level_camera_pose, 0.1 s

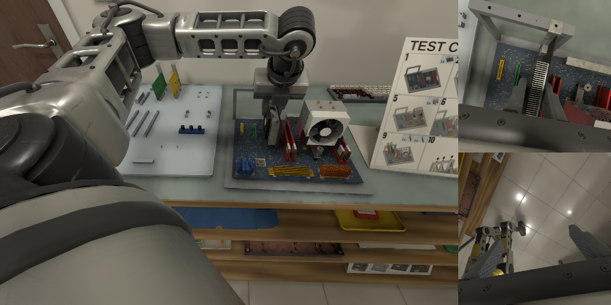R 515 103 -196, 0 100 0, 69 0 -72, 110. L 113 273 440, 2 92 39, 100 0 -5, 27. Base. Head 46 45. Camera 374, 0 70 71, 100 0 0
R629526201500600500569500428110 L528568360502592539600500495027 B500500500 E500500

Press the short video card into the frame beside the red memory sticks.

L528570360502593537600500495000 E499500
